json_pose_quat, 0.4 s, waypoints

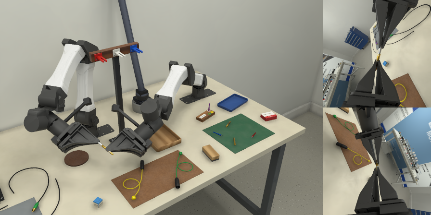R 331 -378 170, 84 39 -39, 49 -22 84, 4. L 373 -353 152, 18 -93 -33, -50 20 -84, 6. Camera 1185 -688 824, -71 48 -51, 56 83 -1
{"right": {"position": [0.331, -0.378, 0.170], "rotation": [0.194, 0.582, 0.595, 0.519], "gripper": 0.004}, "left": {"position": [0.373, -0.353, 0.152], "rotation": [0.081, 0.265, -0.770, 0.575], "gripper": 0.006}}

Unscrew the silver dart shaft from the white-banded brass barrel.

{"right": {"position": [0.331, -0.378, 0.169], "rotation": [0.391, 0.291, 0.782, 0.390], "gripper": 0.000}, "left": {"gripper": 0.000}}
